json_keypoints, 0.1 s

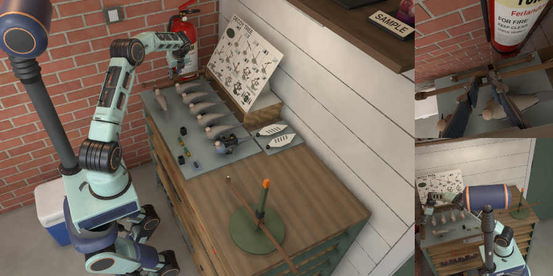R 494 553 116, 1 48 -88, 100 -2 0, 25. Base. Camera 35 -785 1092, 30 63 -72, 90 -43 0
{"arm": {"points": [493.4, 495.7, 222.1, 472.0, 553.1, 116.5, 517.0, 552.3, 116.5]}, "base": [0.0, 0.0, 0.000]}

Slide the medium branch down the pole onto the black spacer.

{"arm": {"points": [497.9, 480.8, 269.1, 496.0, 538.6, 163.5, 515.8, 535.8, 163.5]}, "base": [0.0, -0.1, 0.000]}
